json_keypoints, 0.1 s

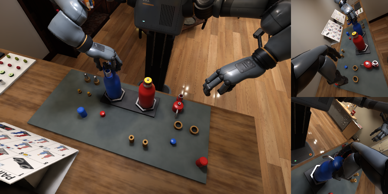R 508 -121 238, 0 1 -100, -40 92 0, 51, tips 17 12 124, 27 79 125, 6 78 125, -13 40 67. L 539 319 309, 0 0 -100, -51 86 0, 68, tips 16 -4 123, 27 -89 124, 6 -89 125, -13 -41 66. Base. Camera 910 147 704, -54 -13 -83, -28 96 4
{"right": {"points": [507.7, -121.6, 358.3, 521.9, -153.4, 238.1, 493.9, -88.5, 238.4], "thumb": [16.6, 11.6, 123.7], "index": [26.5, 79.5, 124.9], "middle": [5.6, 78.3, 124.9], "ring": [-13.1, 40.4, 66.8]}, "left": {"points": [538.6, 318.6, 428.6, 516.6, 356.5, 308.5, 561.6, 280.6, 308.7], "thumb": [16.4, -4.1, 123.4], "index": [27.4, -88.7, 124.4], "middle": [5.6, -89.2, 124.8], "ring": [-13.1, -40.7, 66.3]}, "base": [0.0, 0.0, 0.000]}

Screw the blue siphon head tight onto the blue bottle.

{"right": {"points": [507.6, -121.5, 358.4, 521.0, -151.5, 238.3, 494.6, -90.3, 238.5], "thumb": [17.0, 14.2, 123.8], "index": [25.8, 73.8, 124.9], "middle": [5.6, 76.2, 124.8], "ring": [-13.2, 40.4, 66.9]}, "left": {"points": [538.4, 318.5, 428.7, 516.4, 356.5, 308.6, 561.6, 280.3, 308.9], "thumb": [16.4, -4.4, 123.4], "index": [27.5, -88.8, 124.4], "middle": [5.6, -89.4, 124.8], "ring": [-13.3, -40.6, 66.4]}}
